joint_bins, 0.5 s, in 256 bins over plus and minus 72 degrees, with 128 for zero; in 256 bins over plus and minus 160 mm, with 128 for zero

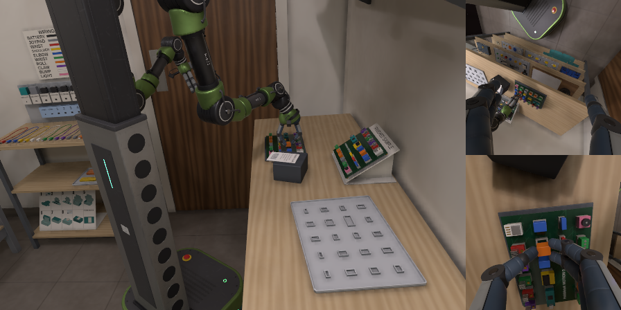R joints 1 5 86 -31 -70 -120, 524 -272 62, -4 5 -100, -57 82 6, 15, tips 0 -16 144, 12 16 146, -12 15 146. L joints 6 -3 130 0 -101 -132, 441 190 270, 0 -48 -88, 68 64 -36, 126, tips 0 75 145, 12 -74 147, -12 -74 147. Torso joints 754. Base. Camera -616 -990 679, 66 61 -44, 64 -76 -10

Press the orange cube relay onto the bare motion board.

128 128 128 128 129 128 0 128 128 128 128 128 128 128 128 128 128 128 128 128 128 128 255 128 128 128 128 128 128 128 128 128 128 128 128 128
